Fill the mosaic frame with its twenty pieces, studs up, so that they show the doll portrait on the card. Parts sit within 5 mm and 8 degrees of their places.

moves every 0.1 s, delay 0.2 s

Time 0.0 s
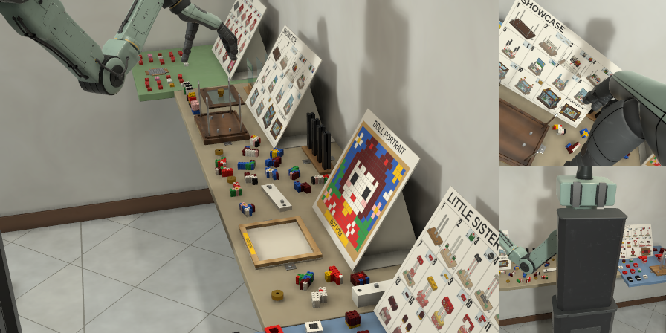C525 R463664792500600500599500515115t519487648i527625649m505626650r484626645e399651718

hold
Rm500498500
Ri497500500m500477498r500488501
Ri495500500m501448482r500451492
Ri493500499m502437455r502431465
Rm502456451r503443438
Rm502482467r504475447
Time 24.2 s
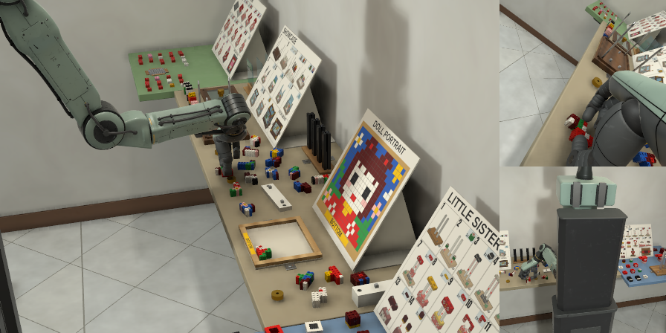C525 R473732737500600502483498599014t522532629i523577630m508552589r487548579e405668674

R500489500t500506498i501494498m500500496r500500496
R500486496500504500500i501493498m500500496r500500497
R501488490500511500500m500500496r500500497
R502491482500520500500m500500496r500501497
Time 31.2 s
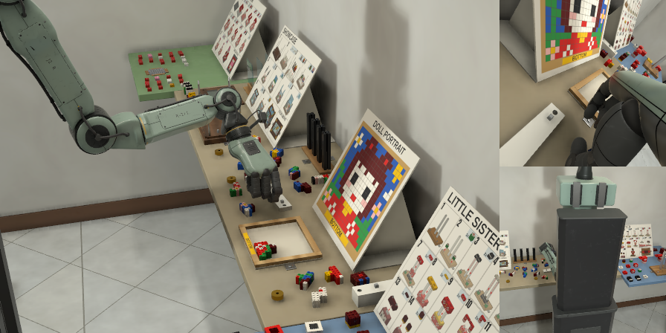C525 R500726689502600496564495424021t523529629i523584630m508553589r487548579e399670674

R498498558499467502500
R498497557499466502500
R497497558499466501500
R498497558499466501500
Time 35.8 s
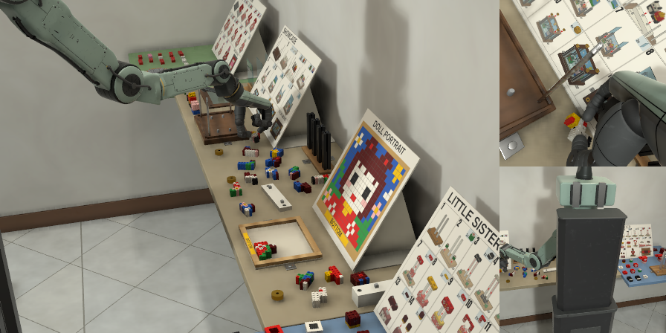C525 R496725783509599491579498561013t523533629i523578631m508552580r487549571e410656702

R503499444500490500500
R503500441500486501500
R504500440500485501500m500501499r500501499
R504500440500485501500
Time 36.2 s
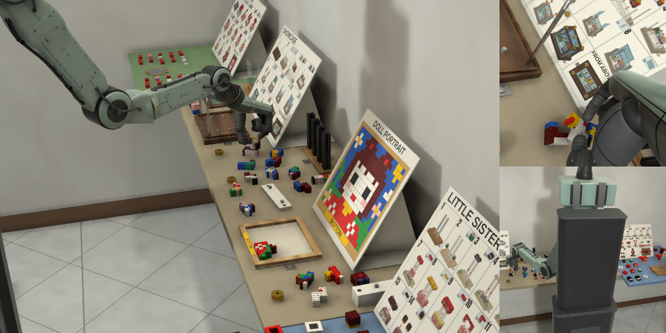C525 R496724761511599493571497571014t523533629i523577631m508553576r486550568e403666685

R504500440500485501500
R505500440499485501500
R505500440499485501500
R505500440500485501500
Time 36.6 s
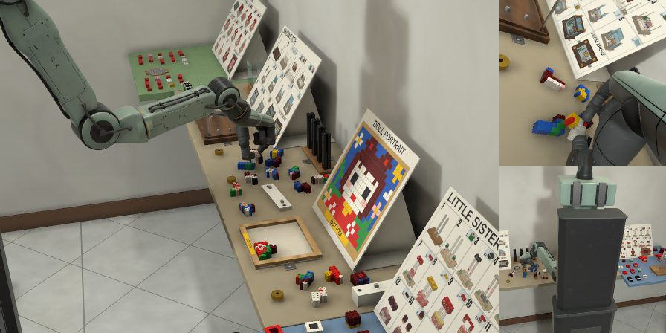C525 R497724735512599496553497585014t523533629i523577631m508554576r486551567e400670672

R505500440500485501500
R506500439499485501500
R506500440499486501500
R506500440499486501500
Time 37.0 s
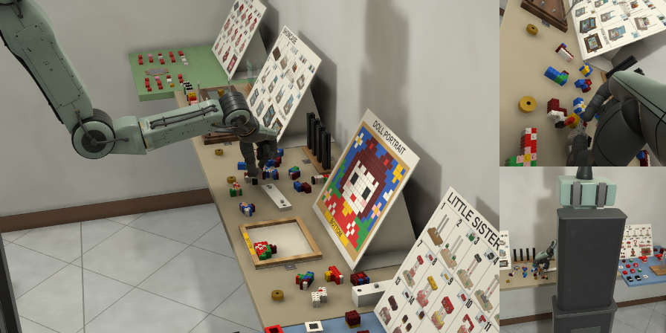C525 R499723708513599499531497595014t523533629i523577631m508554576r486551567e403670663

R506499440499486501500
R506499440499486501500
R506498440499486501500
R506498441499486502500
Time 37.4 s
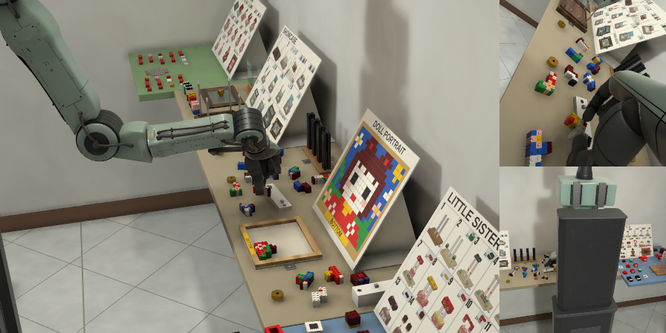C525 R500723682513599501510497599014t523533629i523577631m508554576r486551567e411667655

R507499441499487502500
R507499444499488501500
R505498450499489501500
R504498457499491501500
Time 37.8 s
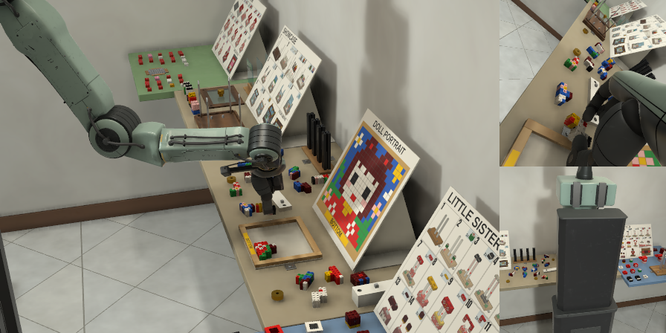C525 R502723657511599504489497599014t523533629i523577631m508554576r486551567e423659644

R504499464
R503502472499498500500
R502506483
R501507492
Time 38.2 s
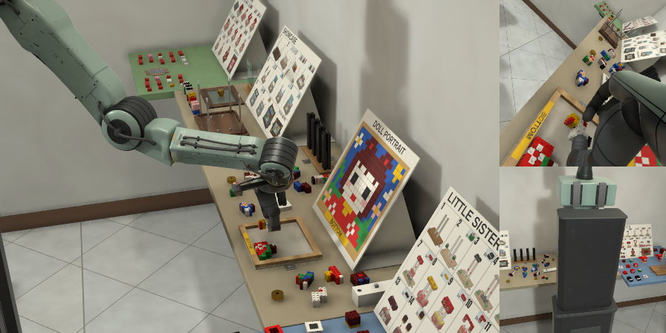C525 R504722639510599505479497598014t523533629i523577631m508554576r486551567e430652635

hold
hold
hold
hold
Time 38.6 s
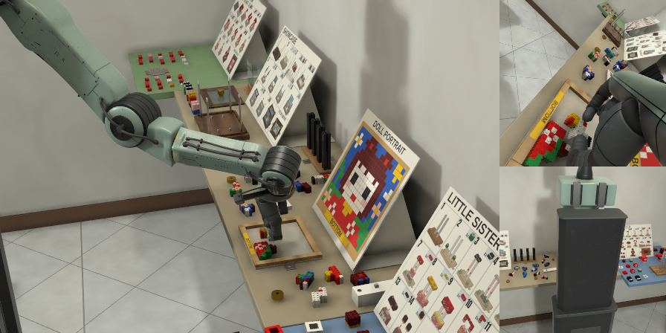C525 R504724635510599505478498598014t523533629i523577631m508554576r486551567e431650634

R500501499499500501500
R500503499
R500503500
R500503500
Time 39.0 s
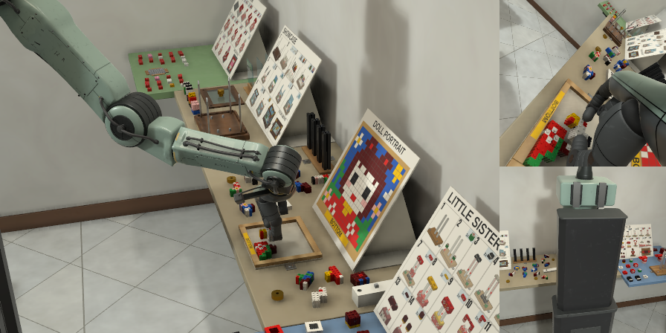C525 R504725635509599504478498598014t523533629i523577631m508554576r486551567e432650634

R501505500
R500506500
R500507500
R500508500
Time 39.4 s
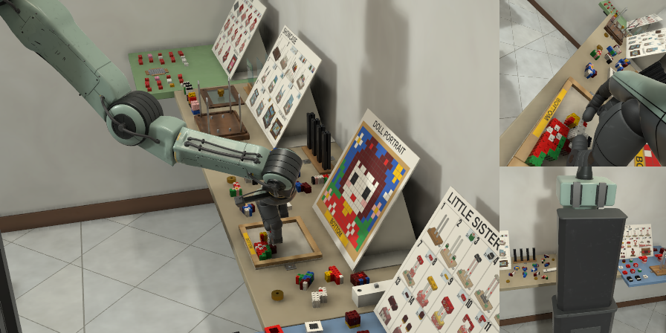C525 R504727635509599504478498598014t523533629i523577631m508554576r486551567e433649634

R499505499
R498502498
hold
hold
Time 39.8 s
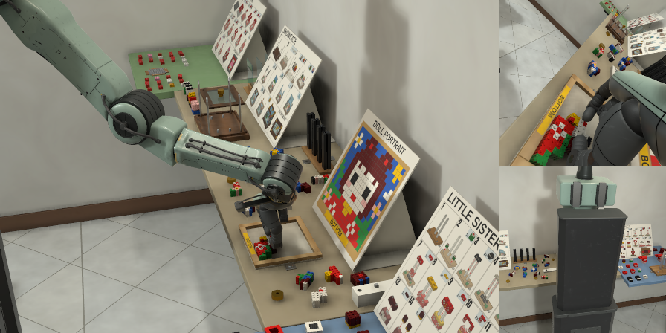C525 R504730635509599504478498598014t523533629i523577631m508554576r486551567e433649633

hold
Rt500503499i501497499
Rt501500500i500499500
Rt500499500i500501500
hold
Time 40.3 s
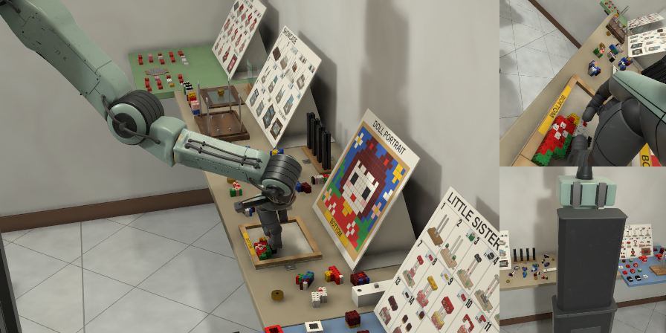C525 R504730635509599504478498598014t523533629i523578631m508554576r486551567e433649633

Rt500498500i500502500
Rt499496500i499505500m500499506r500498505
Ri499505500m500498509r500497508
Rt500499499m500498509r500498509
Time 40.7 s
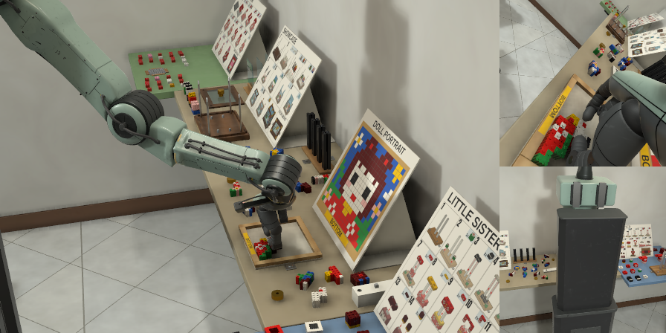C525 R504730635509599504478498598018t523530629i523580631m508554577r487551568e433649633

Rm500500507r500499507
Rm500500505r500500504
R501498500500503500500r500500502
R502494500500507500500
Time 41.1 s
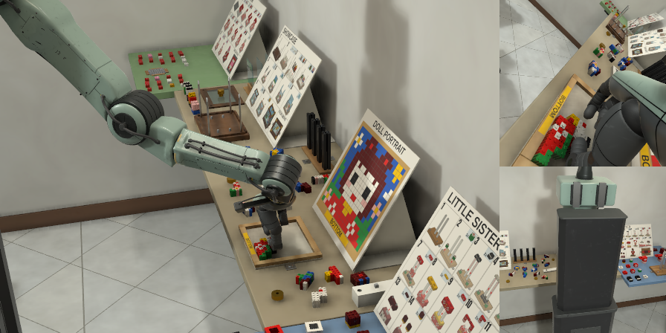C525 R504730635509599504478498598020t522529629i522584631m508552588r487548579e433649633

R505493499500515500500r500500501
R511496497500526501500
R515499495500533501500
R518500493500536501500
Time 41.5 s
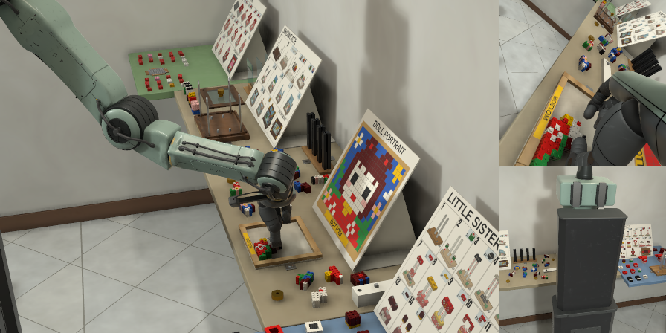C525 R506727634509600501502498600020t523529628i522584631m508552589r487548580e428653634

R519500492501538501500
R519499490501539500500
R518499489500539500500
R517499488500538500500
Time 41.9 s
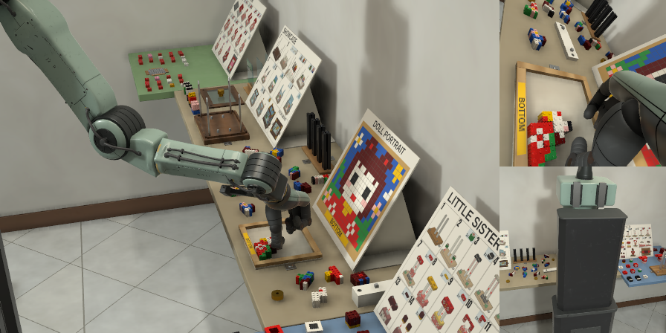C525 R515727629505600498563499578020t523529628i522584631m508552589r487548580e420660636

R517499487500536499500
R515499487500534499500
R513499487500532499500
R512498487500530499500
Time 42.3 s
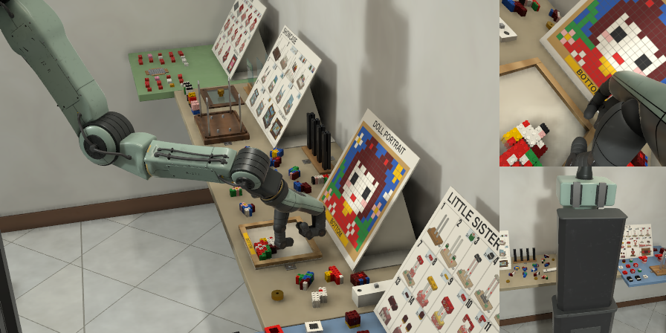C525 R522727623503600497594499534020t523529628i522584631m508552589r487548580e414664640

R511498487500529500500
R511498486500529500500
R510498485500529499500
R509497486499529499500
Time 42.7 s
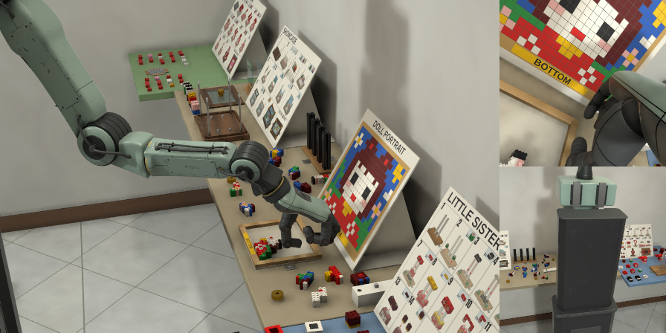C525 R526726618501600497600499495020t523529628i522584631m508552589r487548580e413664643

R508497485499528500500
R508497484500528500500
R507498483500529500500
R507497483499529500500
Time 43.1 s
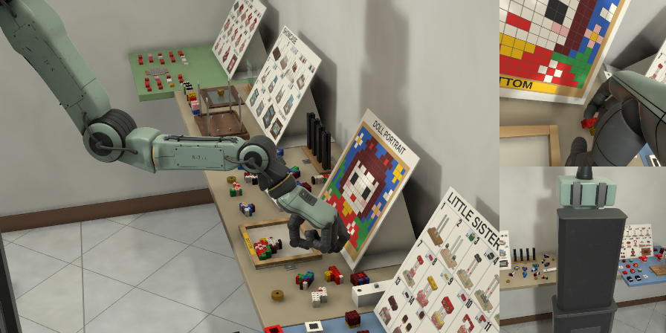C525 R529725611500600498588499453020t523529628i522584631m508552589r487548580e417663645

R506497483499530500500
R505497483499530499500
R504499484499529500500
R503501487499526500500
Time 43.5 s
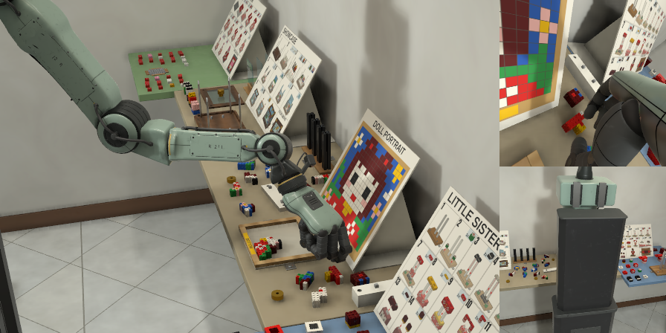C525 R532724603501600499558498419020t523529628i522584631m508552589r487548580e426657645

R502503490499520500500
R500504495499512500500
hold
R500500500500501501500
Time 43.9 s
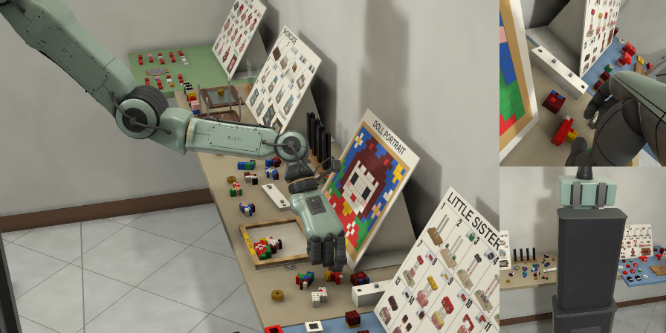C525 R533725599501600498531498405020t523529628i522584631m508552589r487548580e436649644

hold
R500500500500500500500
hold
hold
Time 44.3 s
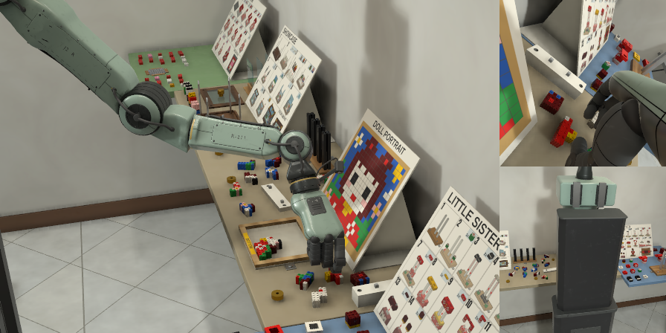C525 R532725599501600498530498405020t523529628i522584631m508552589r487548580e437648644

R500506500t500503500i501496499
R500512500t500505500i501494499
R500513500i501495500
R501511499i500496500
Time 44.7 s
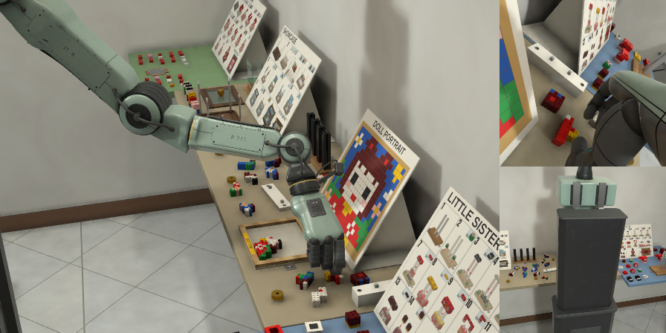C525 R532728599501600498530498405015t523532629i523580630m508552589r487548580e438647644

R500508500
R499504500t500502500i500499500
Rt500499500i500499500
R500500500t500501499i501497499m500500499r500500498
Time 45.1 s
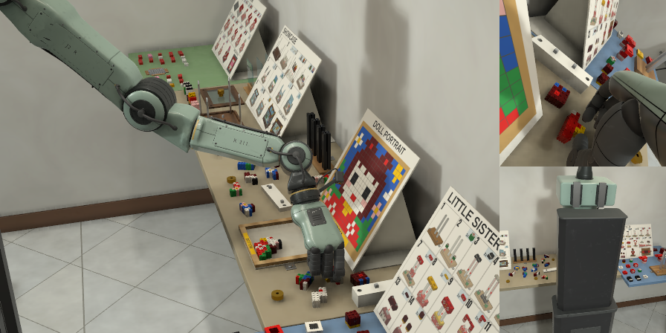C525 R532732598501600498530498405010t523535629i523576630m508552589r487548580e440645644

Rt500501500i500500501m500500501r500501500
Rt500501500i500499500m500501500r500501500
Rm500501501r500500501
Rt500504500i501495500
hold
Rt499504500i500495500
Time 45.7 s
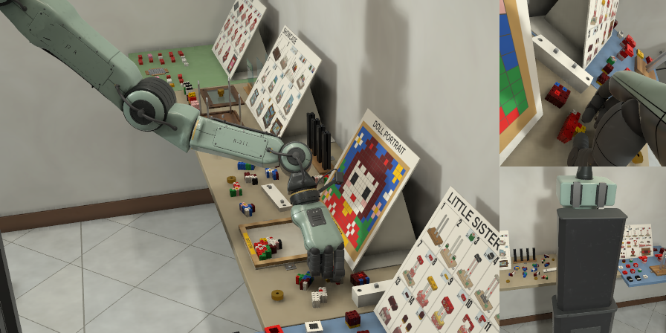C525 R532732598501600498530498405009t523536628i524575630m508553589r487549580e440645644

Rt500502500i500495500
Rt500502500i500495500
Rt500499500i500499500
Rt500502498i500498498m500500498r500500499
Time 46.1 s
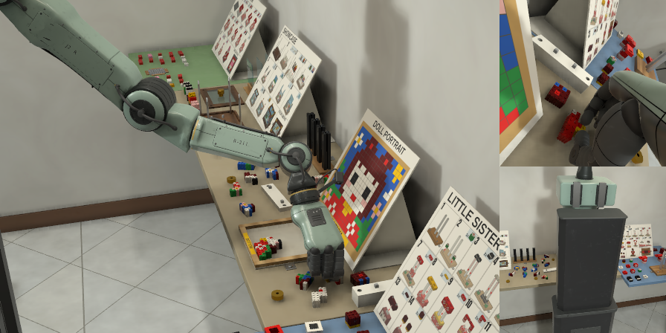C525 R532732598501600498530498405002t522539629i524569631m508553590r487549580e440645644

Rt501504498i501496497m500499496r500500496
Rt501505497
R500499500t501507497i501494497m500500496r500500496
R500493500m500500496r500500497
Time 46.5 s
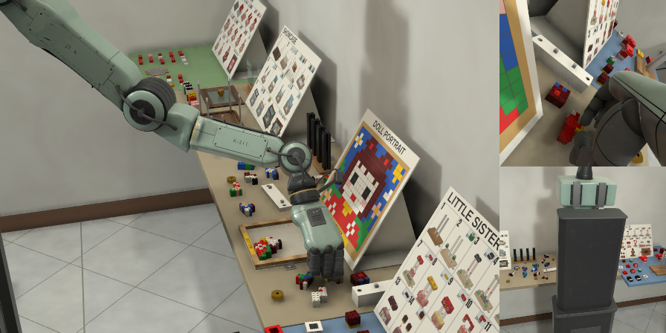C525 R532732598501600498530498405002t522539628i524568631m508552587r487549577e440645644

R500486501500498500500t501507498m500500496r500500497
R498486504500492500500m500500496r500501497
R495490508500486500500
R492493512500480500500m500500496r500501497
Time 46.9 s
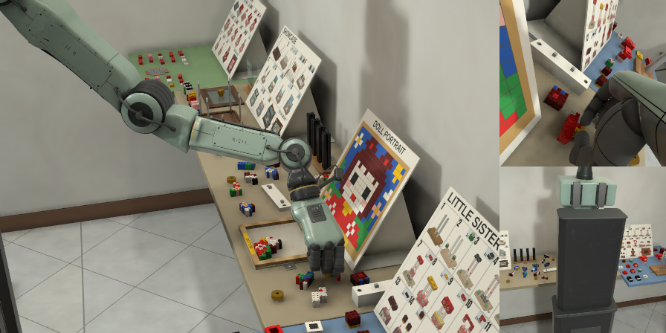C525 R533728599501600498533498406002t522539629i524568631m508552582r487549573e435650644

R490494516500476500500
R488494519500474500500m500501497r500501497
R487494520501472500500
R486496521501471500500
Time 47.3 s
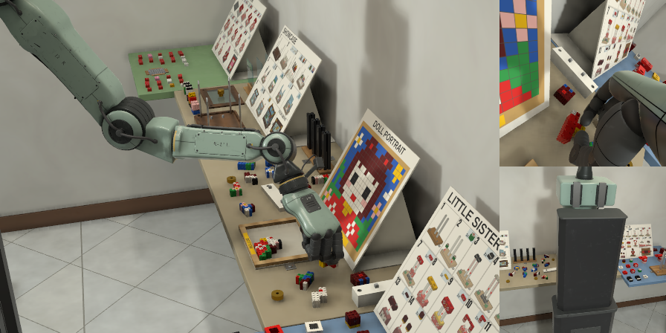C525 R529725605501600498561498421002t522539629i524568631m508553577r487550570e421661646

R486496522501470499500
R486497521501470499500
R486497520501471500500
R486497520501470500500
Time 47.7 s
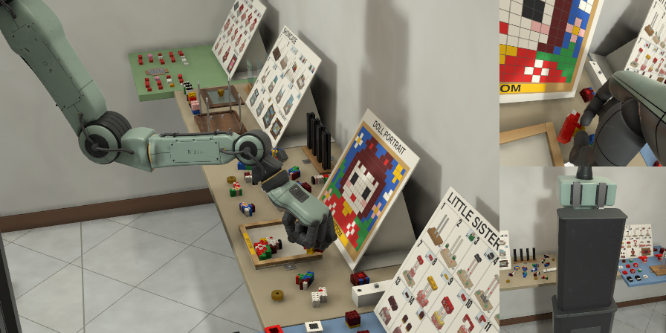C525 R523722615502600499589498455002t522539629i524568631m508554576r486551568e408667647

R486498519501469500500
R486498518502469501500
R486498517502468501500
R485498518501467500500
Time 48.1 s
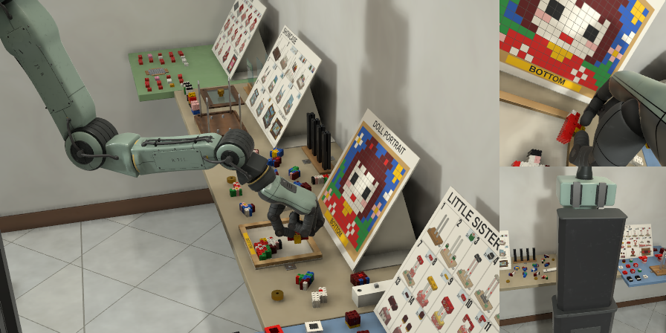C525 R516721625502600500600498506002t522539629i524568631m508554576r486551568e404669646

R484498517501465501500
R484498517502462501500
R485499515502462501500
R485500513501462502500
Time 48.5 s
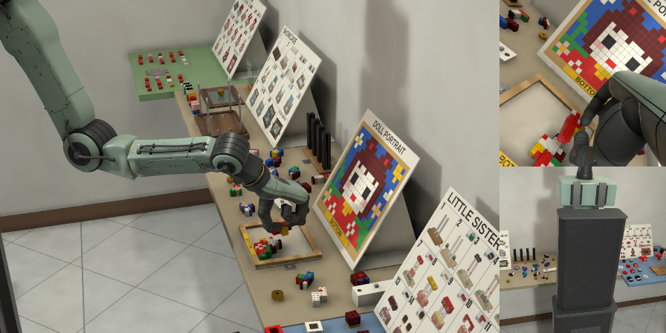C525 R510720632502600501586498550002t522539629i524568631m508554576r486551568e406667643

R485499511501461502500
R486500510501461502500
R487501508501462502500
R488502506501463502500
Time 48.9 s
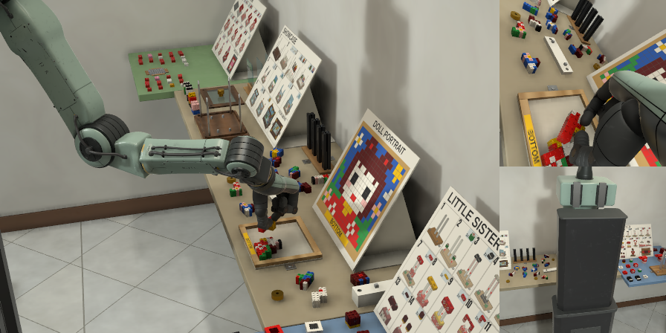C525 R503720638501600502544498590002t522539629i524568631m508554576r486551568e416662639

R491504503500467502500
R493505502500472501500
R496507501500481501500
R498510500500491501500
